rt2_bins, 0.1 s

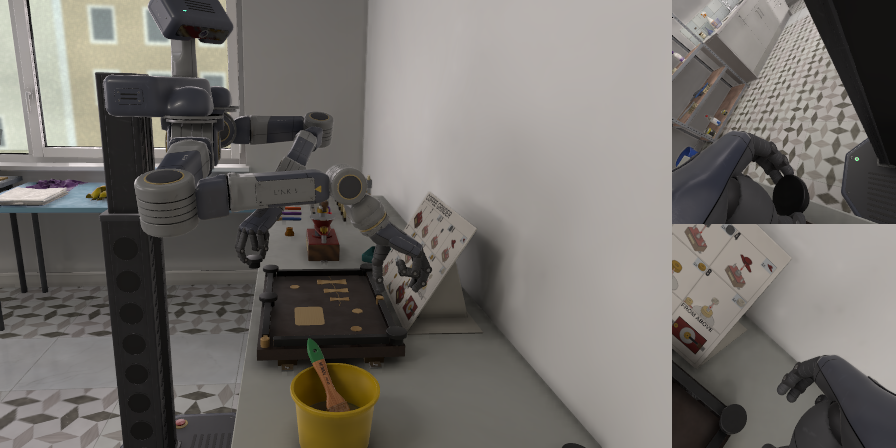R 495 -414 183, 1 0 -100, 99 11 1, 53, tips 15 13 124, 23 81 125, 6 80 125, -10 40 66, -22 39 60. L 196 -75 128, 0 0 -100, 74 68 0, 36, tips 15 -20 124, 23 -71 125, 6 -71 125, -10 -43 56, -22 -42 51. Base. Camera 274 -1324 555, 10 96 -26, 99 -10 2

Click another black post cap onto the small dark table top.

0 128 128 128 128 128 128 114 128 128 128 128 128 128 128 128 128 128 128 128 128 128 128 128 128 128 128 128 128 199 128 128 128 128 128 128 128 128 128 128 128 128 128 128 128 130 110 128
